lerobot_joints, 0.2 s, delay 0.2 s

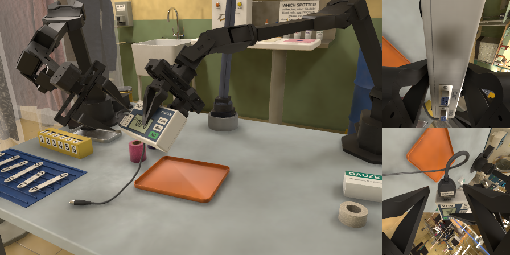R joints 25 28 75 53 80 -38, 441 -119 173, -30 73 -62, -65 32 69, 54. L joints 56 31 66 -27 43 -54, 473 -20 177, 63 -36 -69, 57 -39 73, 33. Camera 1005 264 397, -87 -33 -36, -34 94 -3
{"right_j1.pos": 24.7, "right_j2.pos": 28.1, "right_j3.pos": 74.6, "right_j4.pos": 52.8, "right_j5.pos": 80.4, "right_j6.pos": -37.7, "right_grip.pos": 81, "left_j1.pos": 55.5, "left_j2.pos": 31.2, "left_j3.pos": 65.9, "left_j4.pos": -27.4, "left_j5.pos": 42.7, "left_j6.pos": -53.8, "left_grip.pos": 49}

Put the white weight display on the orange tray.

{"right_j1.pos": 16.8, "right_j2.pos": 19.0, "right_j3.pos": 81.8, "right_j4.pos": 52.6, "right_j5.pos": 84.5, "right_j6.pos": -38.2, "right_grip.pos": 96, "left_j1.pos": 56.1, "left_j2.pos": 31.3, "left_j3.pos": 65.7, "left_j4.pos": -28.7, "left_j5.pos": 44.9, "left_j6.pos": -50.1, "left_grip.pos": 42}
